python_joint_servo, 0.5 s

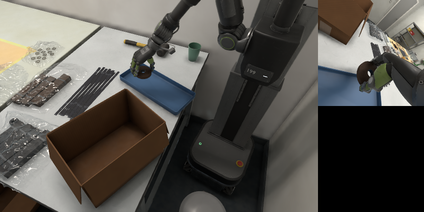R joints 169 13 -67 131 92 -21 -119, 264 -475 144, -5 -3 -100, 82 -57 -2, 72, tips 17 5 114, 25 93 112, 6 93 114, -12 87 111, -29 87 96. Torso joints 721. Camera 905 -10 797, -57 -33 -75, -52 85 2
arm.servo_j([2.948, 0.229, -1.175, 2.288, 1.614, -0.361, -2.076])
arm.gripper.move(0.072)
arm.move_thumb(0.017, 0.005, 0.114)
arm.move_index(0.025, 0.093, 0.112)
arm.move_middle(0.006, 0.093, 0.114)
arm.move_ring(-0.012, 0.087, 0.111)
arm.move_little(-0.029, 0.087, 0.096)
torso.move(0.721)

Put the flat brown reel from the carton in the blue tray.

arm.servo_j([2.521, 0.415, -1.171, 2.327, 2.309, -0.678, -2.488])
arm.gripper.move(0.056)
arm.move_thumb(0.019, 0.034, 0.112)
arm.move_index(0.024, 0.082, 0.114)
arm.move_middle(0.006, 0.080, 0.114)
arm.move_ring(-0.012, 0.087, 0.112)
